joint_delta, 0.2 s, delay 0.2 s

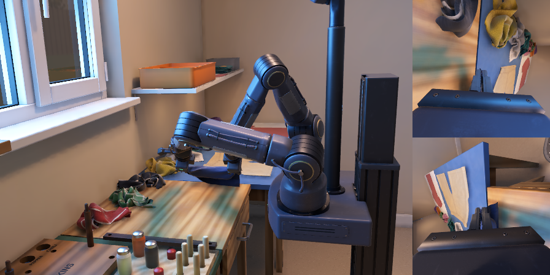R joints -69 64 -51 124 -19 42 43, 327 -218 837, 0 -73 -69, 0 69 -73, 4. L joints -4 76 42 74 -52 23 -121, 558 -213 838, 21 -70 -68, 1 -69 72, 3. Torso joints 466. Base. Camera 41 1355 1353, 25 -94 -23, -97 -25 -4

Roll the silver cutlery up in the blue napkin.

R465581506467500572538501 L585544576535506436431501 B500500500
